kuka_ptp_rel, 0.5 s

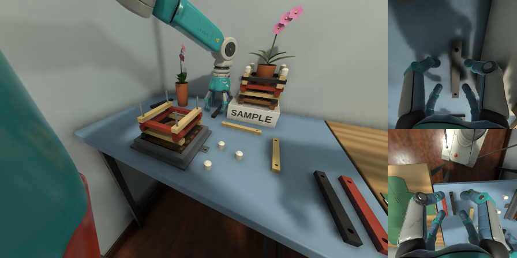R joints 110 38 -94 124 101 -66 44, 301 -58 164, 1 0 -100, 50 86 1, 44, tips 0 -28 123, 28 0 123, 0 29 123, -28 0 123. L joints 83 48 -105 56 -68 63 -9, 582 360 20, 0 0 -100, 88 -47 0, 63, tips 0 38 123, 38 0 123, 0 -38 123, -37 0 123. Torso joints 433. Base. Head 45 33. Camera 140 63 245, 59 59 -54, 71 -71 0

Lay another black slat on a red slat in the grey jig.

R: GRIP(43.6)
L: PTP_REL {A1 -0.40, A2 -0.09, A3 -0.04, A4 0.02, A5 -0.26, A6 -0.72, A7 0.09}
L: GRIP(44.2)
L: SET_thumb({thumb_x 0.0, thumb_y -10.6, thumb_z 0.0})
L: SET_index({index_x -10.2, index_y 0.0, index_z -0.1})
L: SET_middle({middle_x 0.0, middle_y 10.6, middle_z 0.1})
L: SET_ring({ring_x 9.6, ring_y 0.0, ring_z 0.1})
